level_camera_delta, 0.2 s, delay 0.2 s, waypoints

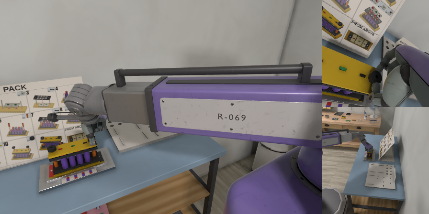R -240 396 566, 0 100 -1, -19 1 98, 3, tips 11 31 105, 18 65 105, 7 33 70, -8 29 64, -17 31 56. Base. Camera 1317, 0 42 91, 100 0 0

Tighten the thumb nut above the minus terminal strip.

R500500500501500500512t503490501i499509500m500501507r500501504l501500501 B500499500
